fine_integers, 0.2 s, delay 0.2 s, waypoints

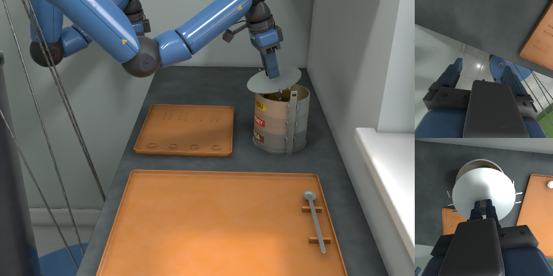R 646 -57 1038, 29 3 -96, 11 -99 0, 14. L 303 357 967, 14 9 -99, 1 -100 -9, 94. Base. Camera 308 -1314 1494, 12 88 -45, 99 -13 0
64635,-5675,103760,-30844,-1728,-4594,1375,30346,35670,96696,-30407,3,-2213,9400,0,0,0

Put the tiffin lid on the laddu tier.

65635,-4932,103786,-30915,-1282,-4827,46,30334,35641,96732,-30389,25,-2194,9400,8,26,-1
